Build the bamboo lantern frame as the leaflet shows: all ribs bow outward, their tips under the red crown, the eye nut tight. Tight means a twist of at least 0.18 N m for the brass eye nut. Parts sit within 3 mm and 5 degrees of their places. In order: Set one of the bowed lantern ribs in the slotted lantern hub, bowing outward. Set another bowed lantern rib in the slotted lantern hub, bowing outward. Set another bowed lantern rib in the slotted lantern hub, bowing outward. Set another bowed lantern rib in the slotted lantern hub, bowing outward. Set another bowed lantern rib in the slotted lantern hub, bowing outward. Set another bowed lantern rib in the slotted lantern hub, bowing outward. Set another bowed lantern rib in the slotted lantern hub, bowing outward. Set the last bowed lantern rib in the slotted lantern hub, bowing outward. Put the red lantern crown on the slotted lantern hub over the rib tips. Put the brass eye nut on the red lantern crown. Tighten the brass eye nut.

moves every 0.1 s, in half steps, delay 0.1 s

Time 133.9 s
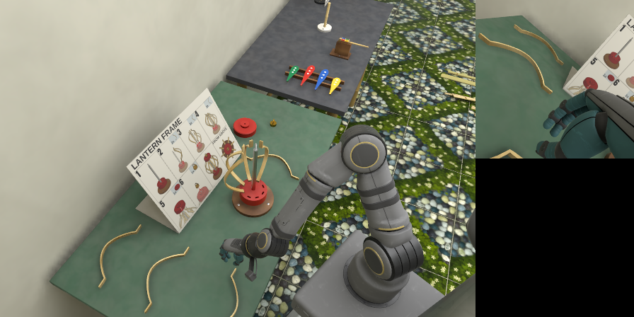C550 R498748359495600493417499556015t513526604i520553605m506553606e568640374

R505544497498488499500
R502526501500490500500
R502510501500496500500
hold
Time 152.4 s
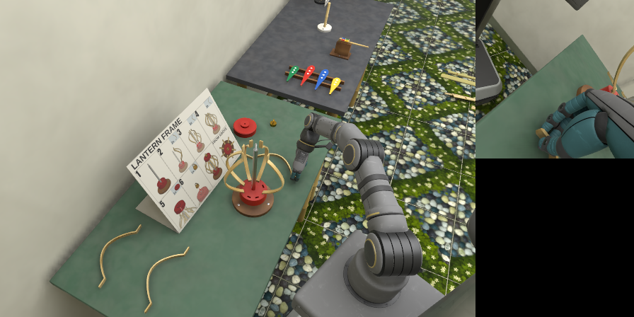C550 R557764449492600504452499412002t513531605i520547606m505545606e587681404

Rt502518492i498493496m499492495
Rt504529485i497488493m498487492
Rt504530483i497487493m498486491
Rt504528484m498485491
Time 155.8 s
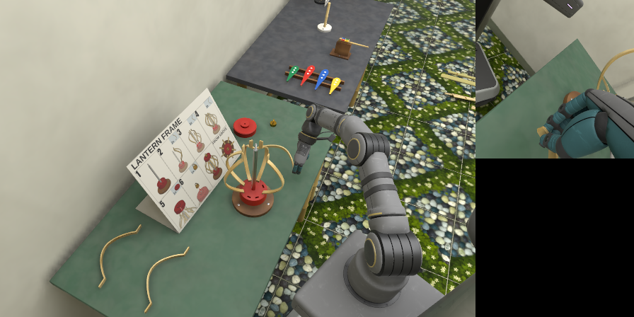C550 R557753448492600504452499412000t514534604i519545605m506544605e588673402

R498456499469528500500
R499456498469530500500
R500458494469530500500
R499458489469530500500
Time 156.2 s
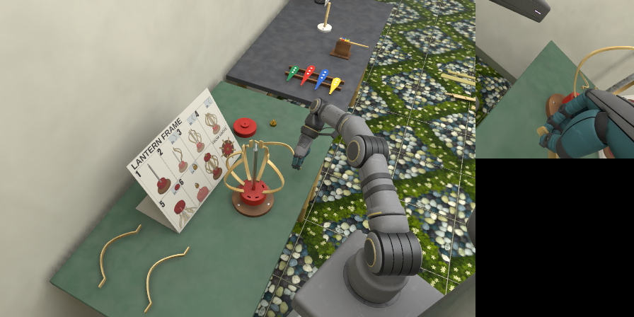C550 R557745448492599487437485424000t514534603i519545605m506544605e588677403

R497460487468530502500
R498460485468530502500
R498462483468530502500
R496462478468530502500
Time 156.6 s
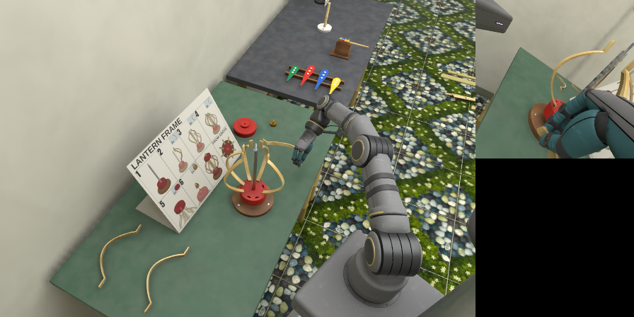C550 R556739445488595472425472440000t514534603i519545605m506544605e591677403

R496462476469530500500
R495464474469530500500
R496464470468530502500
R496464468470530502500
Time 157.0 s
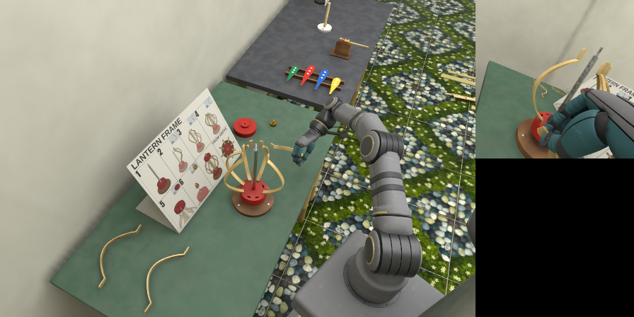C550 R555731440479587455415461465000t514534603i519545605m506543605e596672402

R495464465470528502500
R493466463470528502500
R494468461468530504500
R493468459468530504500
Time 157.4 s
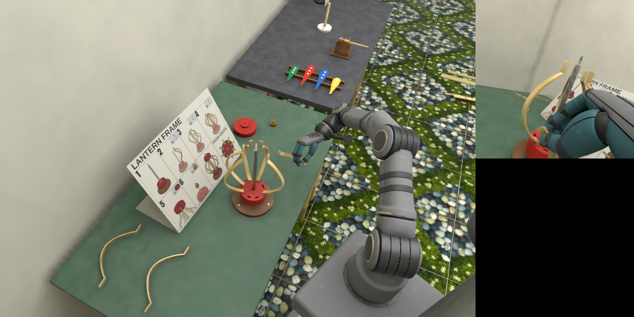C550 R554724433468577444411456489000t514534603i519546605m506543605e600663398

R493468457468530504500
R491466456468528502500
R489466456468528502500
R487468455468528504500
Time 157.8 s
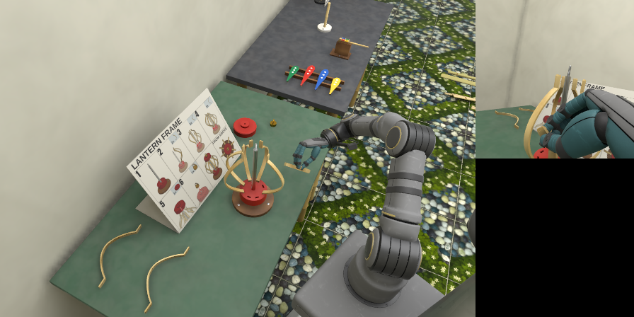C550 R552718424455564437412455516000t514534603i519546605m506543605e604654392

R486468453468530504500
R486468453468530504500
R483468454470528504500
R481468455470528504500
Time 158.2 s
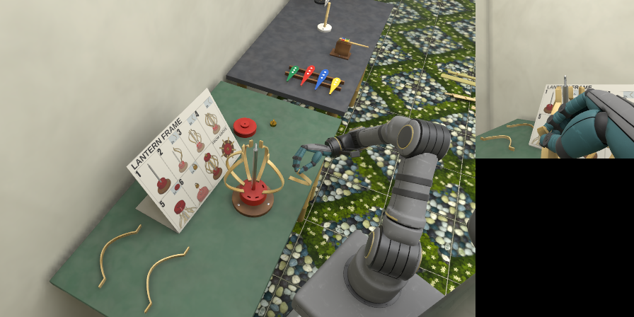C550 R549711415442549435419459541000t514534603i519546605m506543605e606646385

R478466459468528504500
R476464460467528506500
R472466465467528506500
R469466471469528506500
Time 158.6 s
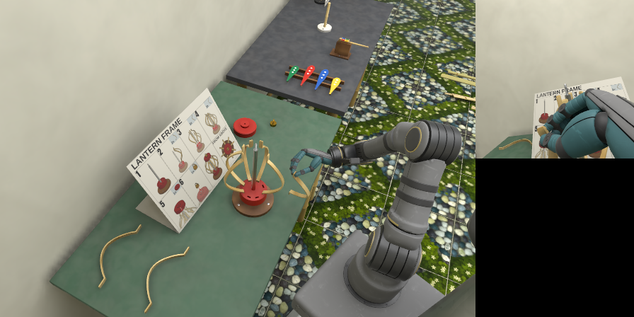C550 R544704408429535439430467563000t514534603i519546605m506543605e605638376

R462464481470528504500
R456464492470530504500
R448464507470530504500
R442466522471532507500
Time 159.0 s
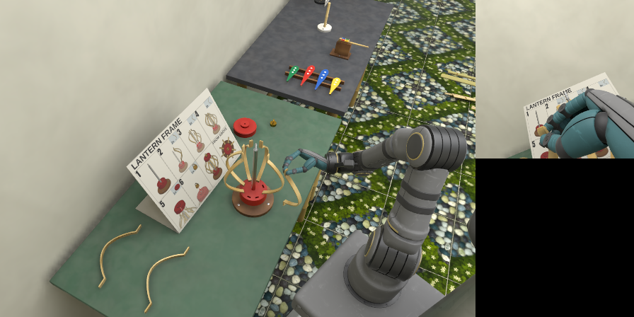C550 R537697405417521448444479580000t514534603i519546605m506543605e601632367

R438470537478532506500
R441474550484530506500
R449482552491528504500
R458490549495526503500
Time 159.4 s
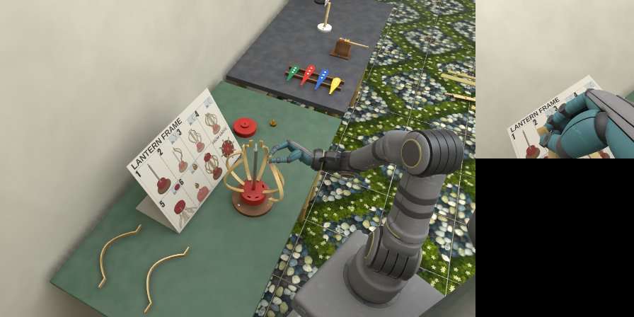C550 R526692412408512463461489592000t514534603i519546605m506543605e596629362

R472498536501524502500
R481504524506522502500
hold
R496504505
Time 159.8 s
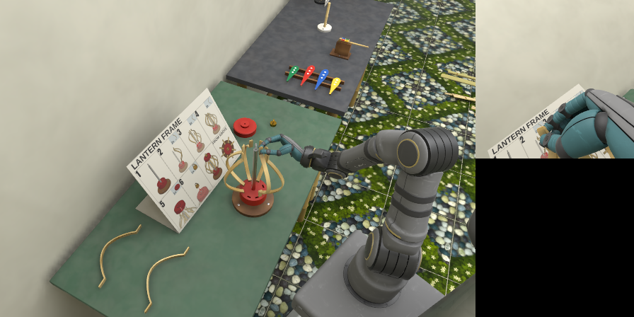C550 R521691418404510475474489596000t514534603i519546605m506543605e594630363

R499500502500502500500
R499500502
hold
R499500502502500501500
R499504498505502504500
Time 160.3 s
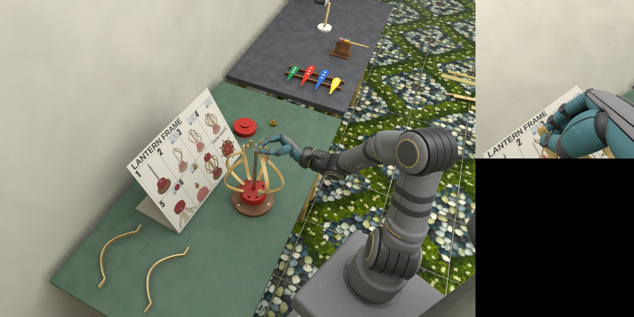C550 R520692419403511478477488597000t514534603i519546605m506543605e594630364

R499508496509504505500
R499506496507502504500
hold
hold
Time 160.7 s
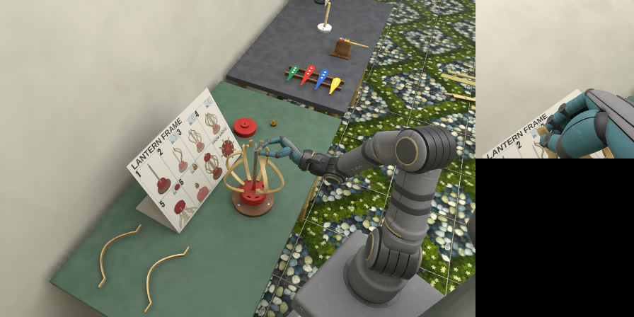C550 R520693418402509480479483596000t514534603i519546605m506543605e594631366

R499500502
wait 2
R499504502
R499508502
R499514502
R500518500
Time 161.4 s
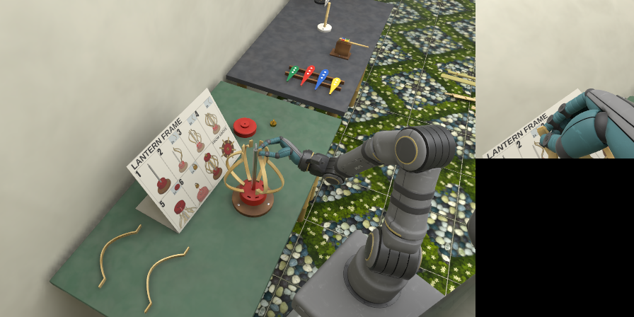C550 R520693418403509480478483596000t514534603i519546605m506543605e594631367

R500520500
R500520500
R499520502
R501522502
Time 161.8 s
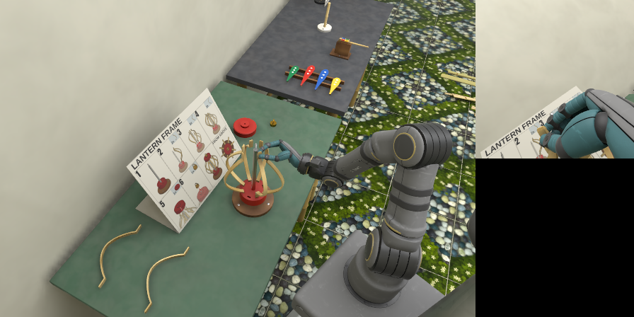C550 R520697418402509480478483596000t514534603i519546605m506543605e595633371

R502526501502500501500
R502526499
R501520496502500501500
R501514496502500501500
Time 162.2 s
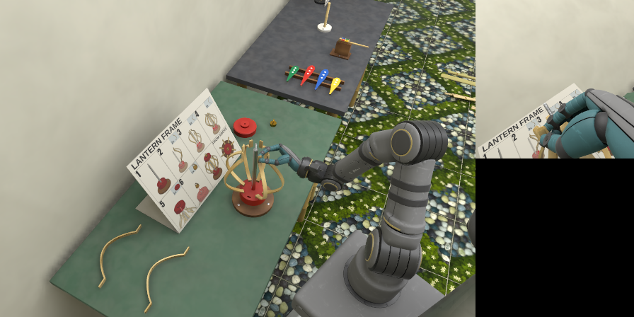C550 R520701418402509480479482596000t514534603i519546605m506543605e596636375

hold
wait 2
Rt502514494i499493497m499492496
Rt499500500i500499500m500499500
R499500502t500499500i500501500m500501500
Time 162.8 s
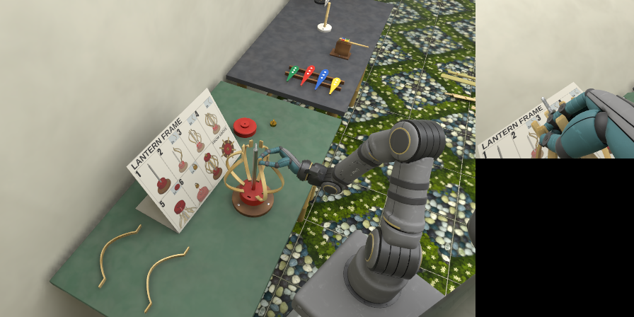C550 R520703418402509480479481596000t515534604i519546605m507544605e596637377

Rt499499500i500502500m500502500
Rt500499499i500502499m500502499
Rt500498500i500503500m500502500
Rt499494500i500505500m500507500
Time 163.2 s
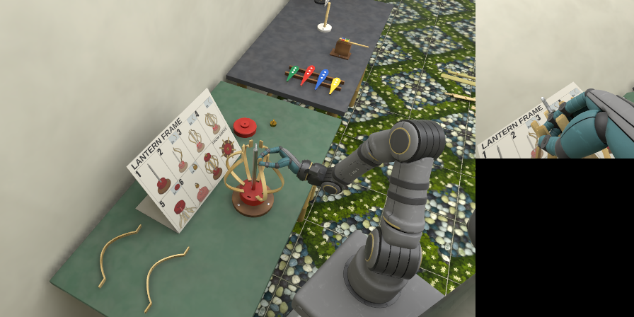C550 R520703418402509480479481596003t515532604i519548605m507546605e596637377

Rm499507500
Rt499496501m499505500
hold
hold
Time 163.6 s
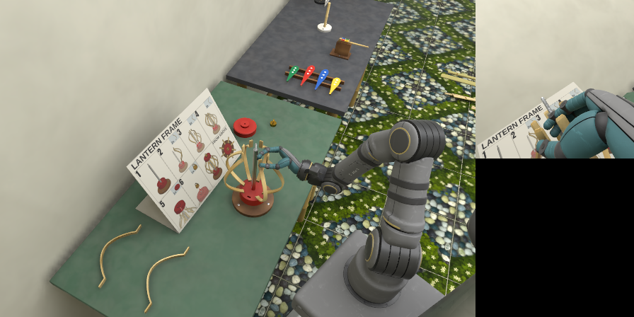C550 R520703418402509480479481596014t514526604i519553605m506553605e596637377

R500498500t499500500
hold
R500496500i501500500
R500492500
R500486500
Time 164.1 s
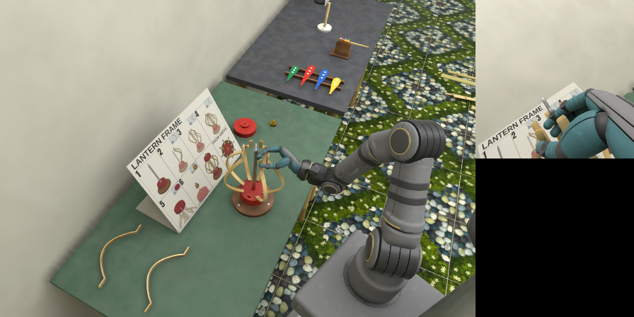C550 R520703418402509480479481596014t513526604i520553605m506553605e596637377

R499478502
R499472502
R498462501504500495500
R496450499508500488500
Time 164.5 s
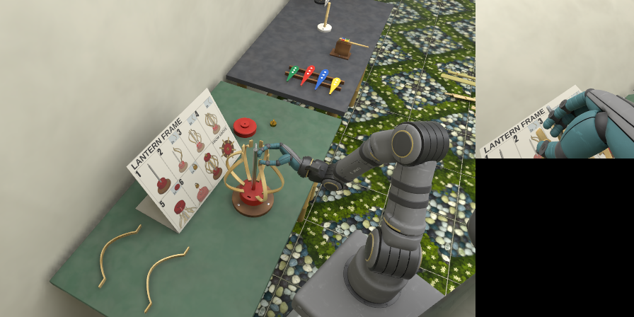C550 R520698418402509480478481596014t513526604i520553605m506553605e596634373

R492440500512500478500
R485434500515498469500
R477436502518496463500
R469446500517494461500
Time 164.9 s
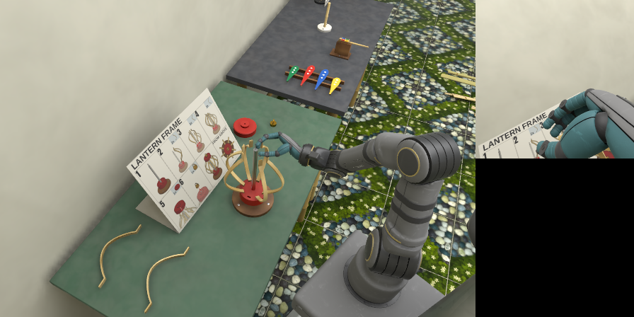C550 R519688417405526480474478594014t513526604i520553605m506553605e591627357

R463460498515494461500
R460476495513494460500
R456490494513492460500
R455502490513492460500
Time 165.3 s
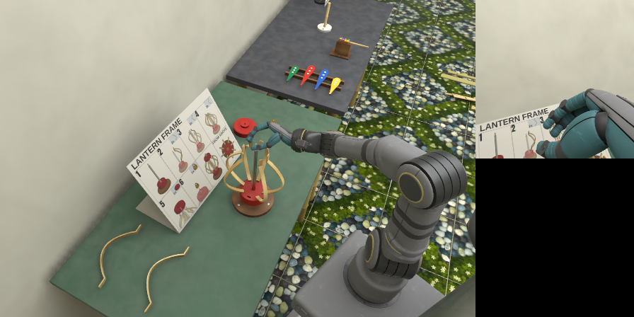C550 R512682417416551480464477590014t513526604i520553605m506553605e587625343

R456514488511490459500
R458526480509488459500
R461540477509488459500
R465550470509486459500
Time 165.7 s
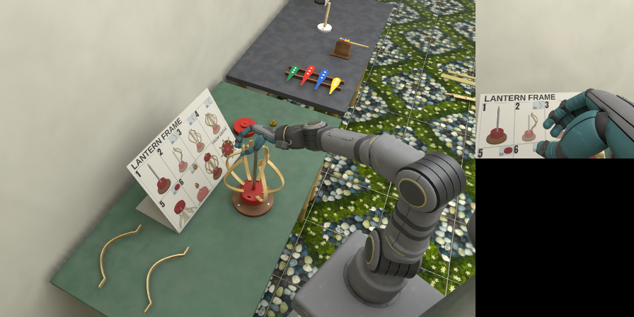C550 R504686414434572479453481586014t513526604i520553605m506553605e586625342

R468558464509484461500
R474566458506484462500
R481566455506484469500
R487562457505486472500
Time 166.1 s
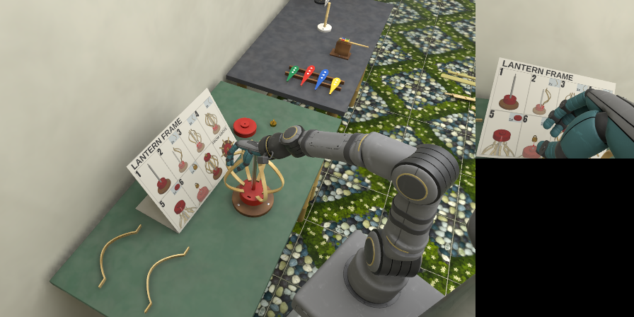C550 R500696408453585478442489581014t513526604i520553605m506553605e586626346

R492552462504488478500
R494544469502490484500
R497530481503492490500
hold
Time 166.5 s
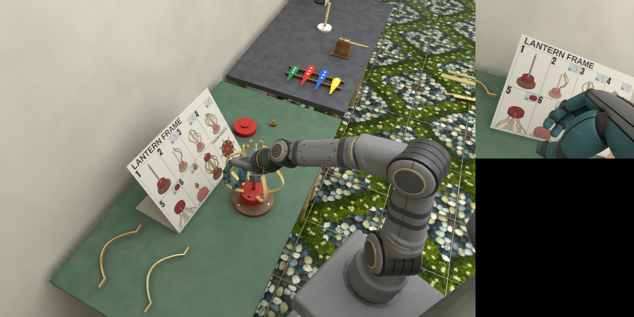C550 R498708400469592477434497575014t513526604i520553605m506553605e585626350

hold
hold
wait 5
R501500502 B503503500
B512510500
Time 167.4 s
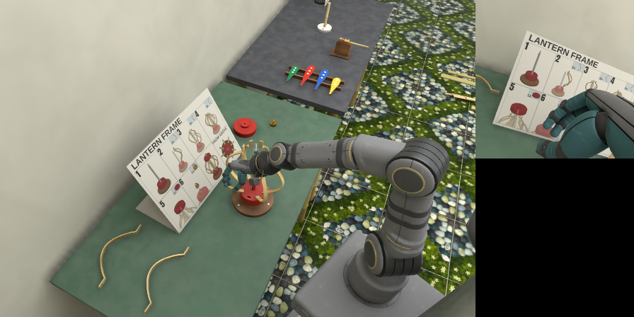C550 R498709399470593477433497574014t513526604i520553605m506553605e584626351

B524520500
B534529500
B540535500
B542536501
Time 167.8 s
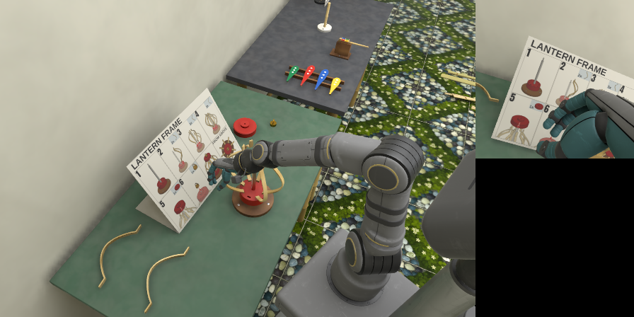C550 R484709401470593477433497574014t513526604i520553605m506553605e573626353

B539533501
B531526500
B519516500
hold
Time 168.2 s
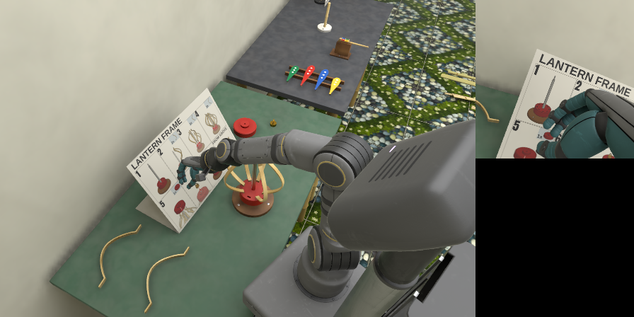C550 R464709403471593477433497574014t513526604i520553605m506553605e552626354

hold
hold
hold
hold
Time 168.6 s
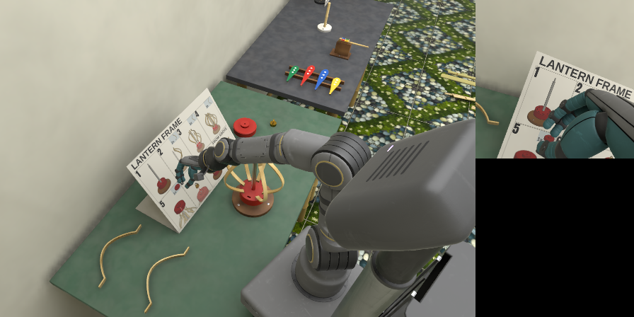C550 R464709403470593477433497574014t513526604i520553605m506553605e550626355

hold
hold
R499516489502496494500
R497534474503492490500
R495556457504488485500
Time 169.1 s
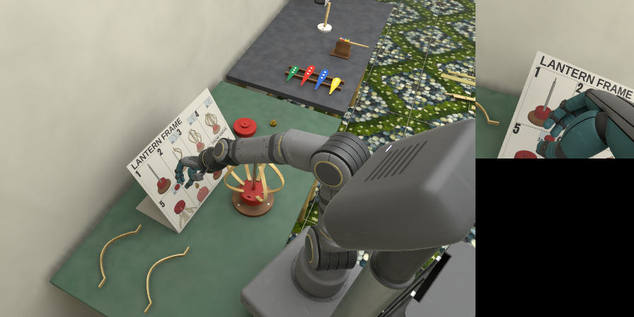C550 R463709402470593477433497574014t513526604i520553605m506553605e550626355

R496570447505486483500
R495578441507484483500
R496582439509482484500
R495584441510482486500
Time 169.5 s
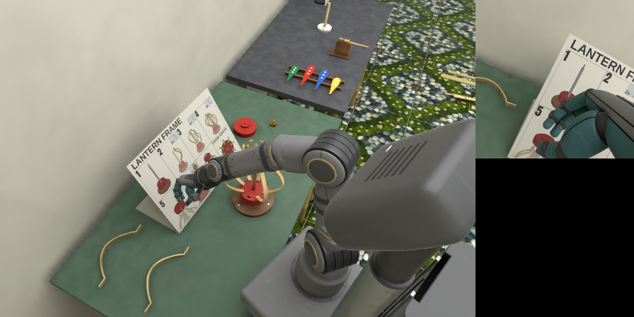C550 R463722393483596478426502568014t513526604i520553605m506553605e546628358

R495588441509482488500
R496590445511480491500
R497590451512480493500
R496582462513482497500
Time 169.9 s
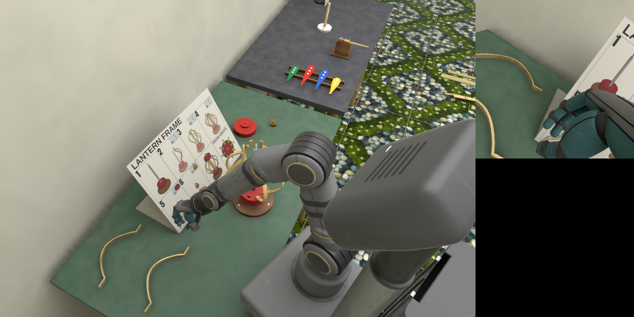C550 R462738382493598483419504559014t513526604i520553605m506553605e535631359

R497570472513484499500
R498556483510488501500
R500544492508490500500
R501526498
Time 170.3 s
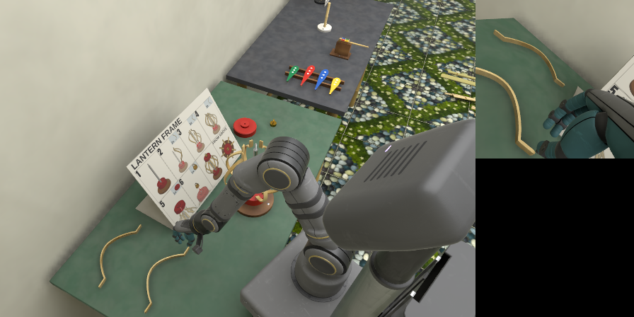C550 R462752376496599490413501550014t513526604i520553605m506553605e524636361

hold
hold
hold
R500512500499500502500
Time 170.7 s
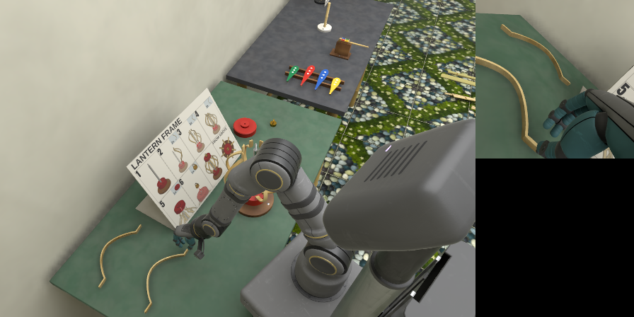C550 R462755376496600492412500548014t513526604i520553605m506553605e522639362

R500526500
R502534501
R501534502
R502528501
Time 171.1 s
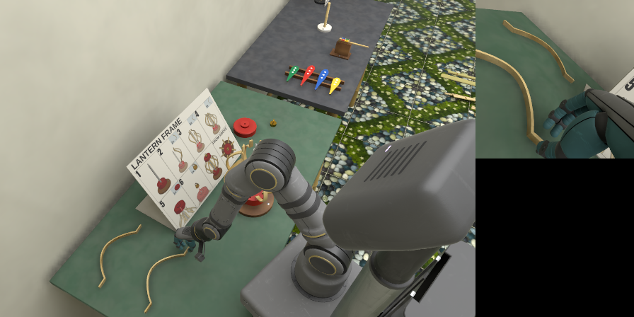C550 R462760376496600492412500548014t513526604i520553605m506553605e519641364

R502522501
R501512502502500501500
hold
hold
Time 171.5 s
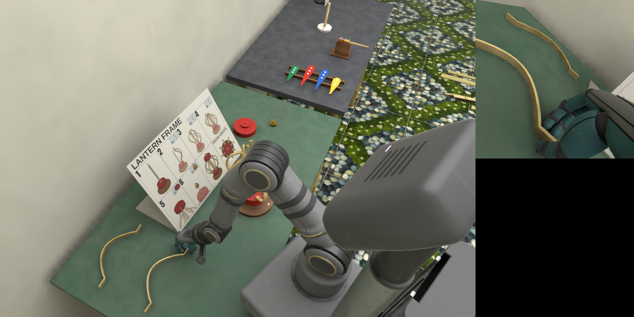C550 R462764376495600493412500548014t513526604i520553605m506552605e516644366

R500500500
Rm500501501
Rt500503500i500498500m500498501
Rt500505500i500496500m500496500
Ri500496500m500495500
Rt500505500i500495500m500495500
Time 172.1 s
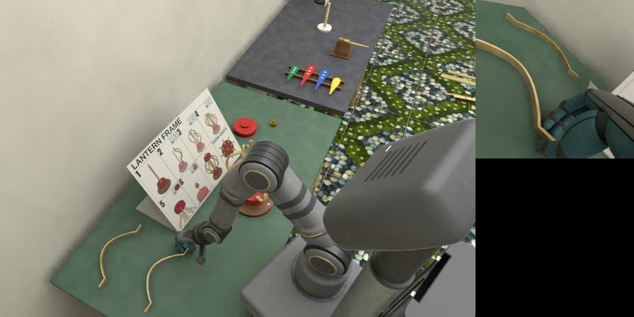C550 R462764376495600493412499548011t513528604i520552605m506551605e516644366

Rt500504500i500495500m500496500
Rt500504500i500495500m500496500
Rt500502500i499495500
Rt500506498i499497499m500498499
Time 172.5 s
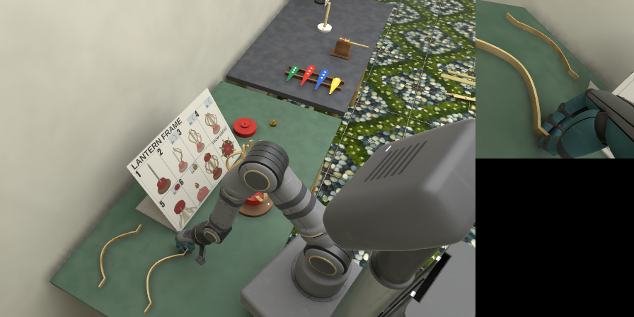C550 R462764376495600493412499548002t513532605i521546606m506546605e516644366

Rt502518492i498493496m499493496
Rt504529485i497488494m499488493
Rt504530483i496486493m498486492
Rt504529484i496485493
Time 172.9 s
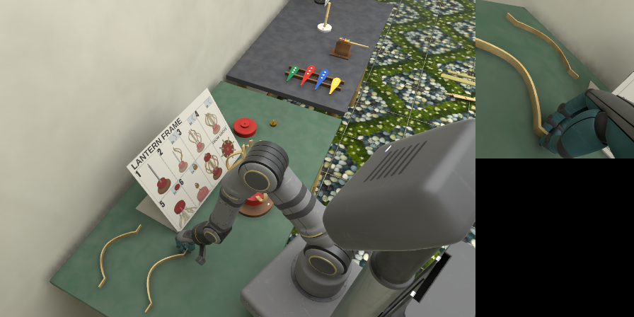C550 R462764376495600493412499548000t513534604i520545605m506545605e516644366

hold
hold
Rt505529484
hold
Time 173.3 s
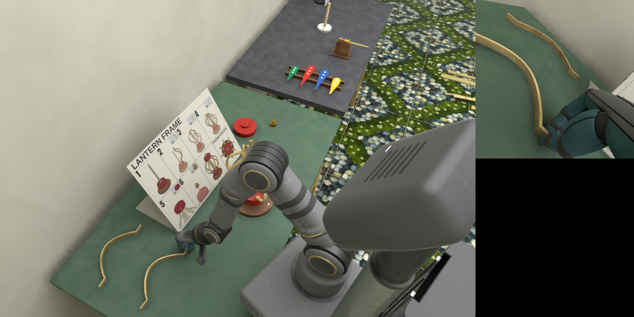C550 R462764376495600493412499548000t513534604i516545605m507545604e516644366

hold
hold
Rt504529484
Rt503529484
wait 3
R501492502
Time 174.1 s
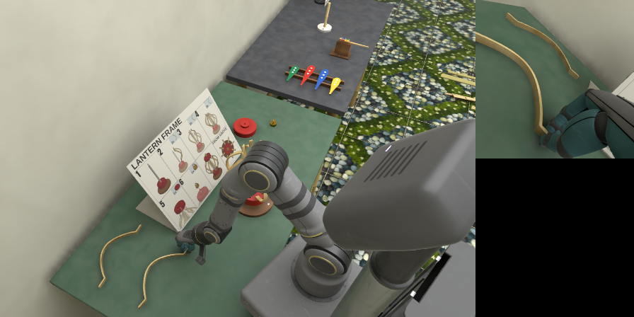C550 R462764376495600493412499548000t514534604i516545605m507544604e516644366

R501482502
R501470502
R500462500
R500456500
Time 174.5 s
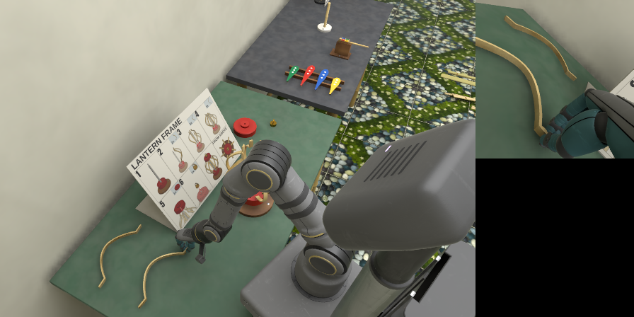C550 R462762376495600493412499548000t514534604i516545605m507544604e518642365

R500456500
R502468501
hold
hold
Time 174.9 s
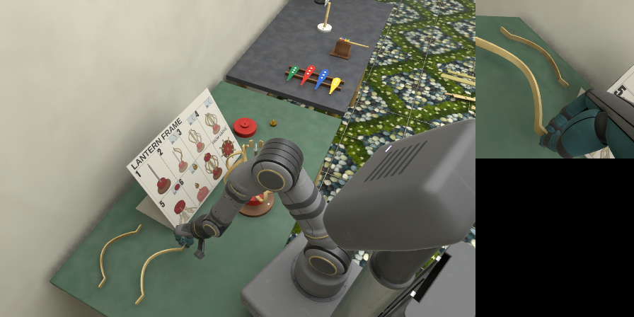C550 R462754376495600493412499548000t514534604i516545605m507544604e523637361

R499500502
hold
R499496502
R501478502510494501500
R501458504520488501500
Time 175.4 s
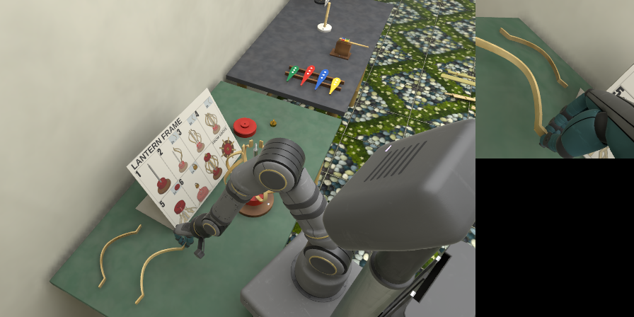C550 R462753376495600493412499548000t514534604i516545605m507544604e523637361

R501442511530482504500
R502436517534478503500
R503434526536478504500
R504434532534478503500
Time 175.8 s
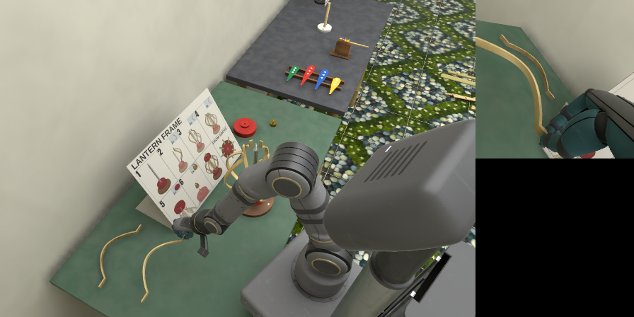C550 R462742378493599512407490536000t514534604i516545605m507544604e528632354

R504434538534476503500
R505434543534476503500
R506434547534476503500
R507436550534476503500
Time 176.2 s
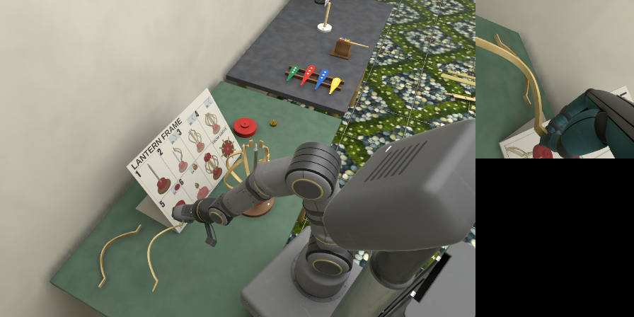C550 R462730386488594532403481518000t514534604i516545605m507544604e537628350

R511438551534474503500
R513438551534474503500
R516440550532474505500
R516440550532474505500
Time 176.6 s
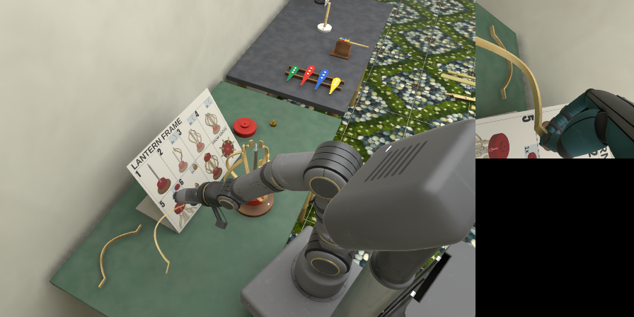C550 R464718395479584549403478497000t514534604i516545605m507544604e545626349

R520444549530474504500
R523444546532474505500
R528446543532472505500
R533448540531472506500
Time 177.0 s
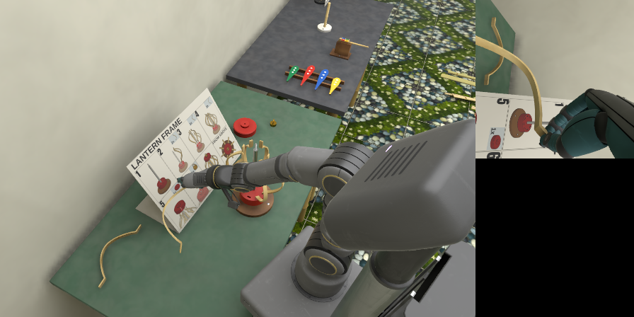C550 R467707404467572561406478476000t514534604i516545605m507544604e552625347

R540452538529472506500
R545456533529472506500
R550460528529470506500
R557462526529470506500
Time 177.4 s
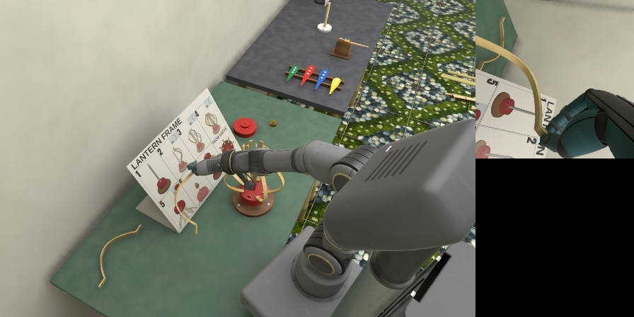C550 R474697411453558566413481455000t514534604i516545605m507544604e557625345

R564468524529470506500
R569472521529470506500
R574478518529470506500
R577482515529470508500
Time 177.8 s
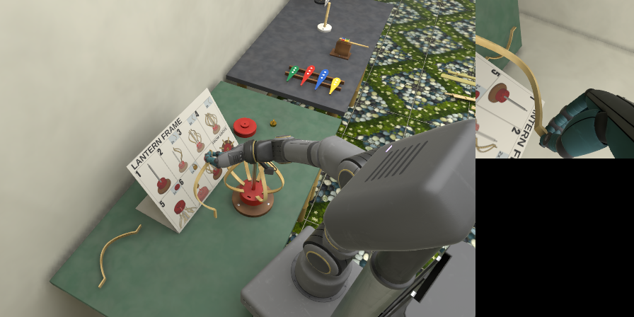C550 R486691414438543565424488436000t514534604i516545605m507544604e560625344

R580490511527470507500
R582496510527470509500
R580502509527468509500
R576506510527468509500
